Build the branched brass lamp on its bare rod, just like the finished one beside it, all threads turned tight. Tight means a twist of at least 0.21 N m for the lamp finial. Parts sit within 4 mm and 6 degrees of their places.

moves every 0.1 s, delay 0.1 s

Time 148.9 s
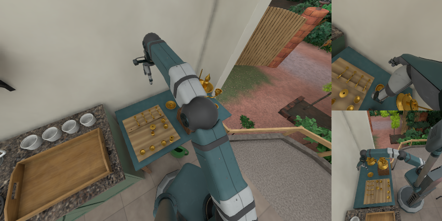C556 R475612385506597478464522591096t520500623i522619618m504622622e524565292 E540556

R502500501 B494499512
hold
R502500501
hold
hold
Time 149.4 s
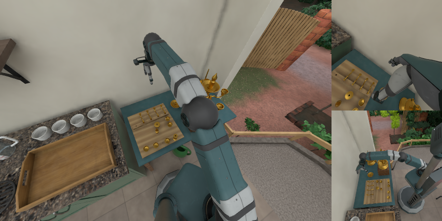C556 R475612385506597478464522591096t520500623i522619618m504622622e522565291 E540556

R500500499 B500500500
R499504499
R497510498500499500500
R493520496500498500500
R489529494500498500500
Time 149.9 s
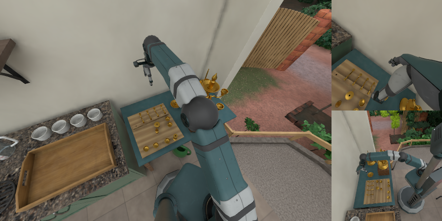C556 R474617384506597478463522590096t520500623i522619618m504622622e522564290 E540556

R485539493500497500500
R483548491500497500500
R481552490500497500500
R480553489500496500500
R480554489500496500500
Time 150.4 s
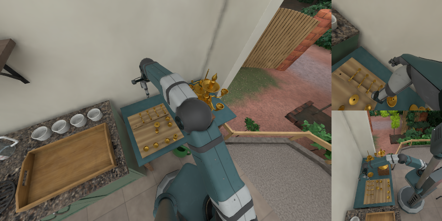C556 R465640380508597478458523588096t520500623i522619618m504622622e518566290 E540556

R480555490500496500500
R481555490500496500500
R480554490501497501500
R481554490501497501500
R481554489500496500500
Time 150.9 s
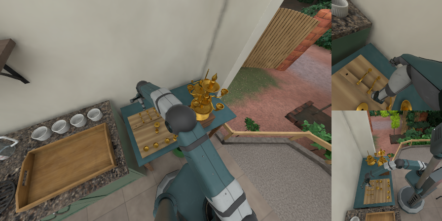C556 R455670375509597479452522585096t520500623i522619618m504622622e511577293 E540556

R482553490500497500500
R484551492500497500500
R489544494
R494536496501499501500
R497524498
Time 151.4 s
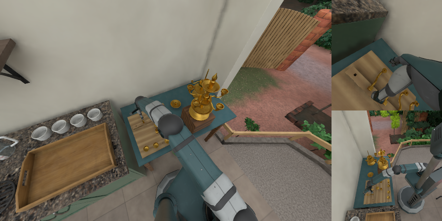C556 R447697371511597479448523582096t520500623i522619618m504622622e504595296 E540556

R499514499
R500506500500500500500
R500502500
hold
hold
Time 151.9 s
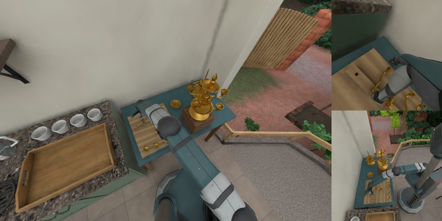C556 R446703371510597480448523582096t520500623i522619618m504622622e503600297 E540556

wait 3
R501504499
R501508499
R501514498
R501518497
R501516497
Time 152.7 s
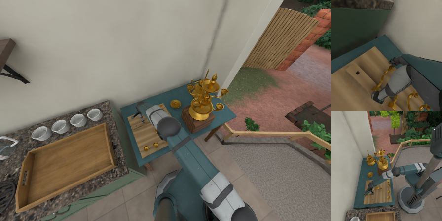C556 R447707370510597480448523582096t520500623i522619618m504622622e503603297 E540556

R501511498
R501505499
hold
hold
R500500500t495505501i499479507m501479503
Rt495511501i499471507m501473503
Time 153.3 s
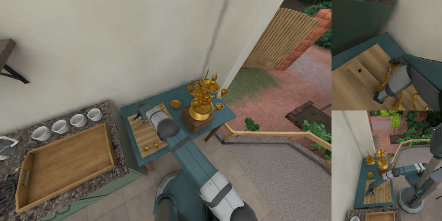C556 R447711369510597480448523582096t520500623i522619618m504622622e502606297 E540556

Ri499475505
Rt499496500i499484501m500500501
Rt499498500i500499500m500497501
Rt500507501i500498501m500493502
Rt500515500i500494500m500489501
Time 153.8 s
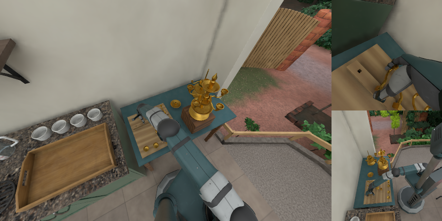C556 R447711370510597480448522582079t515502624i521588625m504606624e502606297 E540556

Rt501517500i499491500m500489501
Rt500517499i500492500m500488501
Rt500517499i500495500m501487501
hold
R500500500499500499500
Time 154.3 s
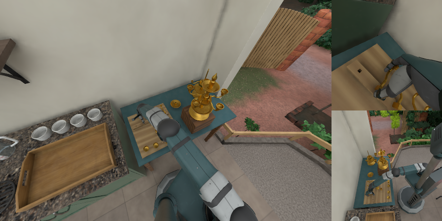C556 R447711369511597480448523582070t516506625i521579626m504603624e502606297 E540556

R500500501498501499500
R500498501
R500496501
R500494500
R500494500
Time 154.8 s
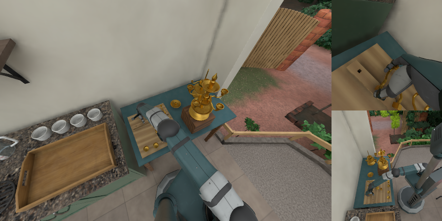C556 R447710370511597478449525582069t516506625i521578626m504602624e502607297 E540556

hold
R500498500
hold
hold
R500495500
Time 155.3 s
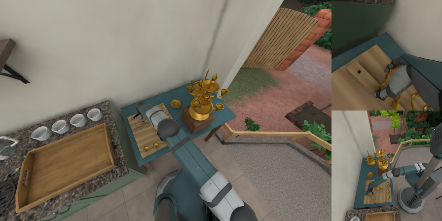C556 R447709370511597478449525582070t516506625i521578626m504602624e502606297 E540556

R500490500t498517499
R501484500
R501477501
R504468501
R507458502500501500500
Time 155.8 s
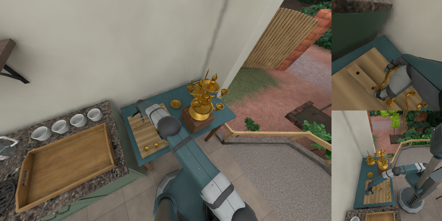C556 R447701370511597478449525582070t516506625i521578626m504602624e503601296 E540556

R512449504500502500500
R517444506500503500500
R519442506500504500500
R520441506500504500500
R520442506500503500500
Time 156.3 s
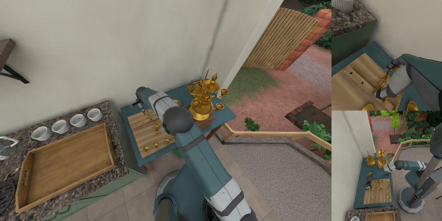C556 R455672372509597478453524585069t516506625i521578626m504602624e509580293 E540556

R520442507500503500500
R520443507499503500500
R521443507499504500500
R521443506500504500500
R521442507500503500500
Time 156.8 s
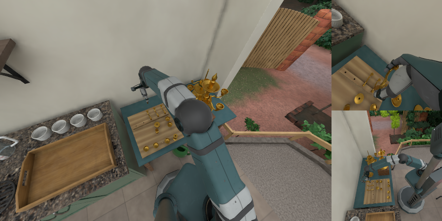C556 R467638376507597478459523588069t516506625i521578626m504602624e519562287 E540556

R521444507500503500500
R520447506500503500500
R517454505500503500500
R513462504500502500500
R510475503499502500500
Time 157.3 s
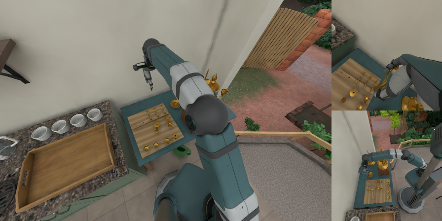C556 R475613379506597478464523590069t516506625i521578626m504602624e523557285 E540556

R506485503
R503493501500500500500
hold
hold
R500500500
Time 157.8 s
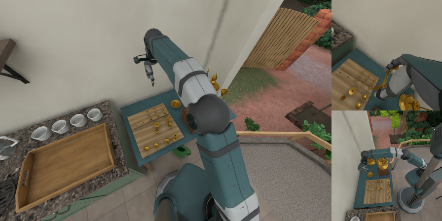C556 R478607380506597477465523591069t516506625i521578626m504602624e524557286 E540556

hold
B503500494
B508500483
B514500469
R503500502 B519499458
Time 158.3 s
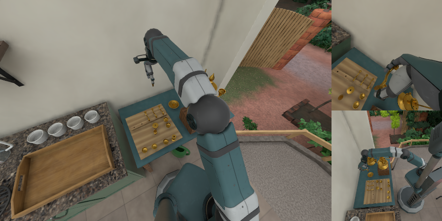C556 R478607380506597477465523591069t516506625i521578626m504602624e524557285 E540556

R502500501 B523499448
R502500500 B527498440
B531498433
R502499501 B533498429
B534498426
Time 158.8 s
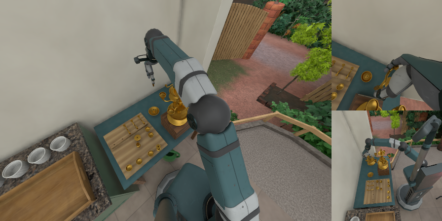C556 R478607380506597477465524591069t516506625i521578626m504602624e522557284 E540556

R501499499 B535497423
B535497424
B533498429
B531498435
B528498439
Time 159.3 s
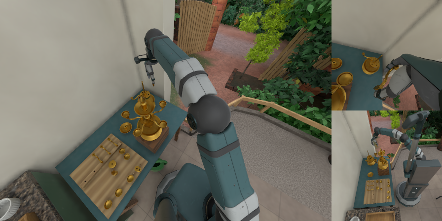C556 R478607380506597477465524591069t515506625i521578626m504602624e525557286 E540556

B524498448
R500499500t497517499m501488502 B519499459
R498499498 B514499471
B508499481
R499499499 B504499493
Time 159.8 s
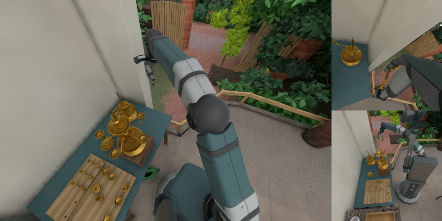C556 R478607380506597477465524591070t514506625i521578626m504603624e524558285 E540556

R499499499 B505499504
B513500515
B523500527
R502500502t500517499 B532501538
B539501548
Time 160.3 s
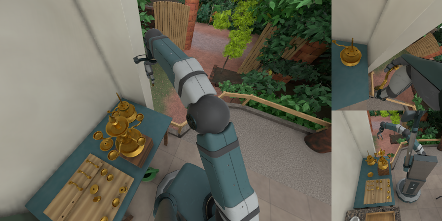C556 R477607380506597477465523591070t514506625i521578626m504603624e524558286 E540556

R498500499 B546502557
B553503565
B559504571
B563504574
B567505578
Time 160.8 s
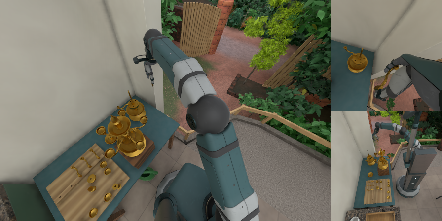C556 R477607379506597477465523591070t514506625i521578626m504603624e524558286 E540556

R499500500 B569506581
R499500500 B569506581
B569506579
B568506576
B565505573
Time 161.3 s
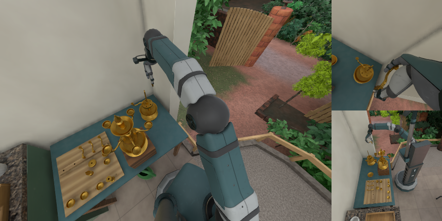C556 R477607379506597477465524591070t514506625i521578626m504603624e524558284 E540556

Rt501517499m500487502 B561505567
B556504563
R500499499 B550504555
B543503547
B535502537
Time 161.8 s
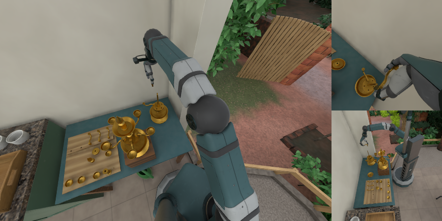C556 R477607379506597477465524591070t516506625i521578626m504602624e524557285 E540556

R500499500 B527502528
B518502520
R500500499 B509501509
R501499499
hold
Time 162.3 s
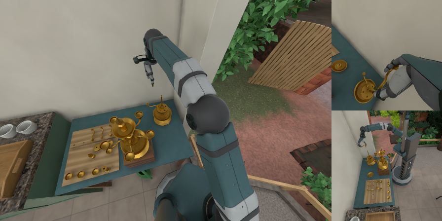C556 R477607380506597477465524591070t516506625i521578626m504602624e524558286 E540556

hold
hold
Rt498517499
hold
hold
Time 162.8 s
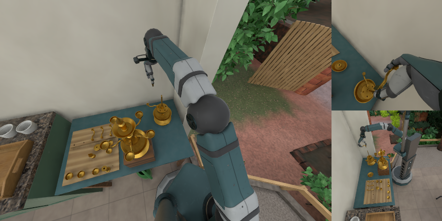C556 R478607380506597477465523591070t516505625i521578626m504602624e524558286 E540556

hold
hold
R500500500 B500500500
R501504502
R501509505
R502517510500501500500
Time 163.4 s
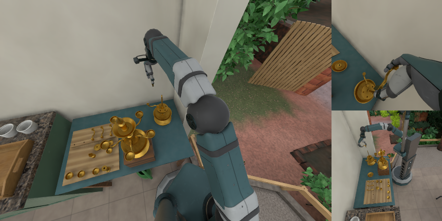C556 R478609380506597477465523591070t516505625i521578626m504602624e524559287 E540556

R503526515500502500500
R504537520500502500500
R505544524500502500500
R507549525500503500500
R508551524499503500500
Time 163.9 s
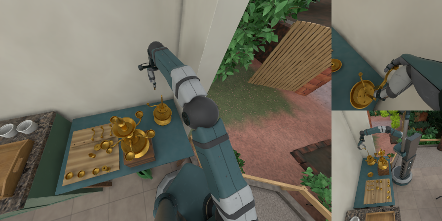C556 R480627390505597476468524592070t516505625i521578626m504602624e523572296 E540556

R511553518500503500500
R514554511501503500500
R516551502
R516549495501502500500
R512542494
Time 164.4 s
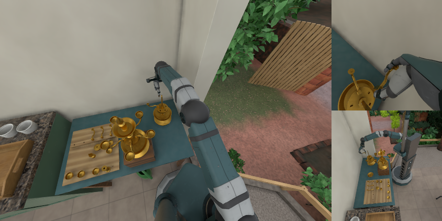C556 R485654397504597476472525593070t516505625i521578626m504602624e524581301 E540556

R507534495501501500500
R503523497
R501513499
R501506499
hold
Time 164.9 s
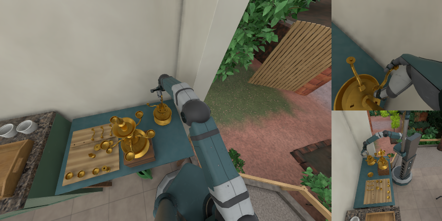C556 R489670395504597476474524594070t516505625i521578626m504602624e525582302 E540556

R500499500
hold
Rt497517499m501487502
hold
hold
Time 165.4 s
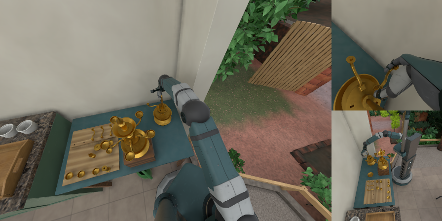C556 R489671395504597476474524594070t515505625i521578626m504602624e525582302 E540556

R500501500
R500503501500499500500
hold
hold
hold
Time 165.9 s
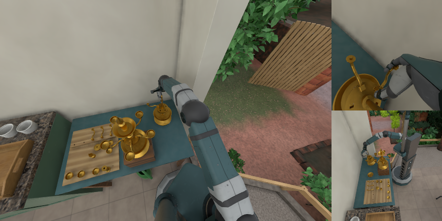C556 R489672395504597476473524593070t514505624i521578626m504603624e525583303 E540556

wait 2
Rt500517500
R501500499500500500500
R501501499500501500500
R500502500
R500503500
R500504499
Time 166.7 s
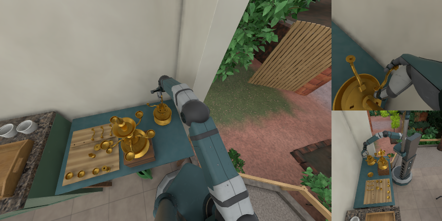C556 R489672395504597476474524594070t515505625i521578626m504602625e525583303 E540556

R500505499
R500505500
R501505500
R501505500
R500502499500500500500
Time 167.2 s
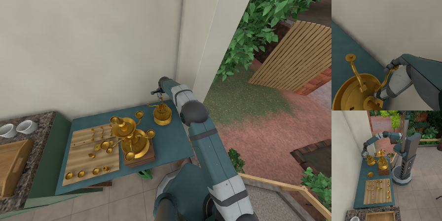C556 R489675395504597476474524594070t515505625i521578626m504602625e525585303 E540556

R500500500
hold
hold
hold
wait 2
Rt501499499i500509500m500508499
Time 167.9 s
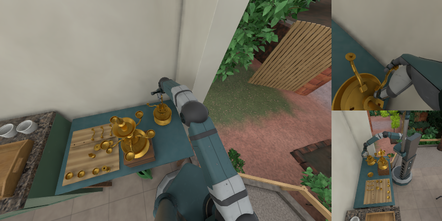C556 R489676395504597476474524593070t515505625i521578626m504602625e525585303 E540556

Ri500507500m500510498
Rt501499499i500510500m500510498
Ri500510499m501510497
R500500499i500510499m500508498
Rt500500501i501510499m500504500
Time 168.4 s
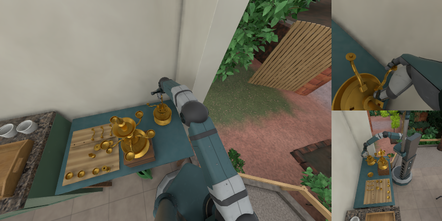C556 R489676395504597476474524594085t516504624i521591625m505616622e525585303 E540556

Rt499501501i501510498
Ri501510498m500501501
Ri500509497
Ri500507498m500502500
Ri500505499m500502500
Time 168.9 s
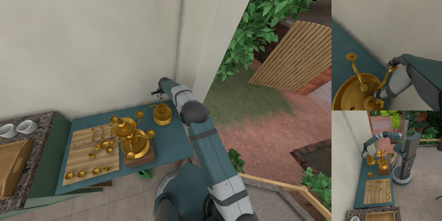C556 R489676395504597476474524593093t515505625i522606622m504620622e525585303 E540556

Rt500497499
Rt500495499i500503499
R501497500i500504498
R501494502t498498499i500504498
R503494507500501500500t498500500i500502499
